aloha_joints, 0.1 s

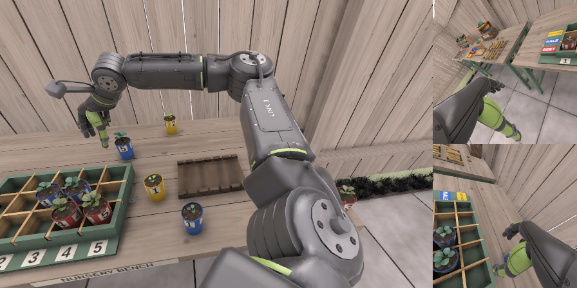R joints 117 55 -111 92 86 -57 48, 584 -275 965, 2 18 -98, 100 -8 1, 67, tips 15 6 125, 23 88 126, 6 88 125, -10 40 66, -22 39 60. L joints 118 72 -89 114 83 -86 46, 452 328 1038, 1 -1 -100, -100 -9 0, 96, tips 15 12 123, 21 -106 124, 4 -106 125, -13 -107 122, -28 -104 102. Torso joints 303. Base. Head -59 38. Camera 67 -74 1285, 41 -68 -61, -85 -52 0
[2.063, 1.257, -1.545, 1.984, 1.441, -1.508, 0.809, 1.00, 0.015, 0.012, 0.123, 0.021, -0.106, 0.124, 0.004, -0.106, 0.125, -0.013, -0.107, 0.122, -0.028, -0.104, 0.102, 2.038, 0.952, -1.934, 1.605, 1.501, -0.990, 0.843, 0.70, 0.015, 0.006, 0.125, 0.023, 0.088, 0.126, 0.006, 0.088, 0.125, -0.010, 0.040, 0.066, -0.022, 0.039, 0.060, 0.303, 0.000, 0.000, 0.000, -1.025, 0.659]

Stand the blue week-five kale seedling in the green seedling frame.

[2.063, 1.258, -1.545, 1.985, 1.440, -1.507, 0.809, 1.00, 0.015, 0.012, 0.123, 0.021, -0.106, 0.124, 0.004, -0.106, 0.125, -0.013, -0.107, 0.122, -0.028, -0.104, 0.102, 2.011, 0.971, -1.933, 1.449, 1.602, -0.958, 0.644, 0.70, 0.015, 0.006, 0.124, 0.023, 0.088, 0.126, 0.006, 0.088, 0.125, -0.010, 0.040, 0.067, -0.020, 0.039, 0.060, 0.304, 0.000, 0.000, 0.000, -1.025, 0.659]
